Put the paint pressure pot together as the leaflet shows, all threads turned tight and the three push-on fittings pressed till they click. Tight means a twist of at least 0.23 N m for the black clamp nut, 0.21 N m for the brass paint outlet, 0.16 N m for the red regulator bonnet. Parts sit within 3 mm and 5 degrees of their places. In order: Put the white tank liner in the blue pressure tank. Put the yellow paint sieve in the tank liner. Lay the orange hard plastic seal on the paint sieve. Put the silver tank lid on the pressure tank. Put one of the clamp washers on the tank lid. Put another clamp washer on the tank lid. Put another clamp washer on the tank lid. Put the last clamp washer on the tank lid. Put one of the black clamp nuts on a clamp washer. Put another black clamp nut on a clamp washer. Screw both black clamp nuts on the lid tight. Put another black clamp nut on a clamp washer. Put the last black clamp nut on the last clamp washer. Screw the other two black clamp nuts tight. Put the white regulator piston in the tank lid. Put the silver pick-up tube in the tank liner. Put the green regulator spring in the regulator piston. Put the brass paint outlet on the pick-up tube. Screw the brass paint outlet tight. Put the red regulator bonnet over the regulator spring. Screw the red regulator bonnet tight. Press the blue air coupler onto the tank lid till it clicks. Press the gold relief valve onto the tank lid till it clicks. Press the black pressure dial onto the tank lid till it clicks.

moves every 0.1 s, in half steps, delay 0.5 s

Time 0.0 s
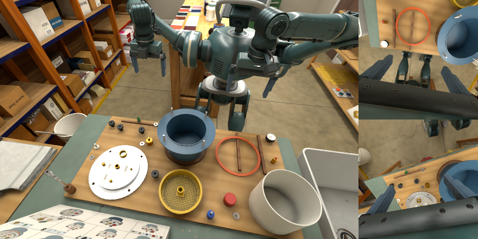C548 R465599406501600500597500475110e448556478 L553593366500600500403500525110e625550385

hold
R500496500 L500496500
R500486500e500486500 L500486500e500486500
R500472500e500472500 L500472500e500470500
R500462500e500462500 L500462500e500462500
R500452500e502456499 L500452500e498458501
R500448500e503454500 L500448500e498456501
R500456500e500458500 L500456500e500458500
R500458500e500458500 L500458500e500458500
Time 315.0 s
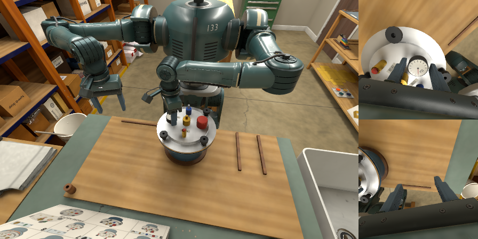C548 R437607359500600500402500482070e385560414 L488622363500600500468500595051e562562346

L533430491500470500500
L551444485500466500500
L570462481502464499500e572474505
L588482479502464499500
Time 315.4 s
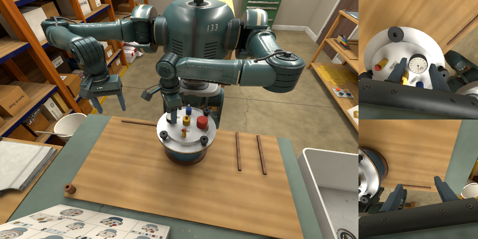C548 R437607359500600500402500482070e385560414 L488620363500600500467500594051e562559346

L600498475502464499500
L605506471502464499500
L605508471500466500500
L606510473499466498500
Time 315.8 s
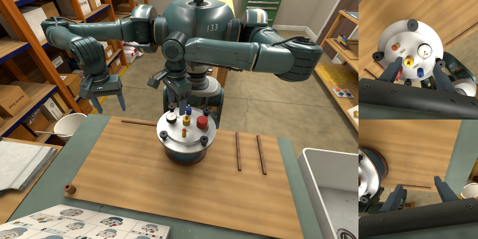C548 R437607359500600500402500482070e385560414 L495604361500600500448500585070e570552346

L606510473500466497500e600510546
L606510473502466499500e597510556
L605510471502466499500
L603510472500468497500
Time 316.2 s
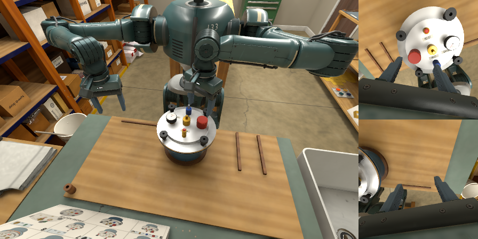C548 R437607359500600500402500482070e385559414 L517602356500600501426499567070e592552350

L600510475499468498500
L584508479499474498500
L558504485500482497500
L532502489500490497500
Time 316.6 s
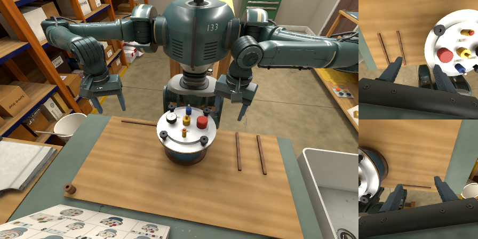C548 R437607359500600500402500482070e385560414 L540604350500600501411499546070e615555360

L511502495500496500500
hold
hold
hold
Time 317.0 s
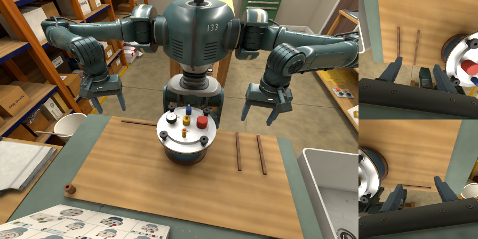C548 R437607359500600500402500482070e385560414 L562606345500600501403500524070e630559374

hold
hold
hold
hold
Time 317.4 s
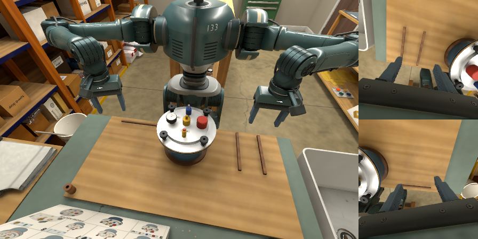C548 R437607359500600500402500482070e385560414 L566606343500600501402500519070e633560377

hold
hold
hold
hold
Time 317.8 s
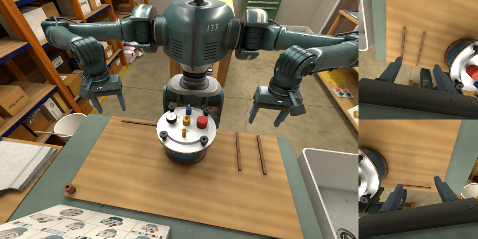C548 R437607359500600500402500482070e385560414 L566606343500600501402500519070e633560377

hold
hold
hold
hold
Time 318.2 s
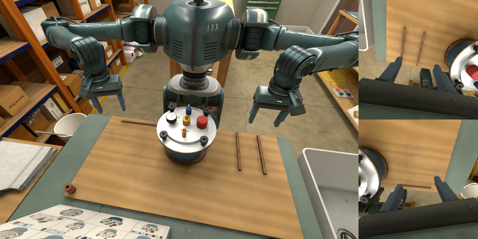C548 R437607359500600500402500482070e385560414 L566606343500600501402500519070e633560376

done
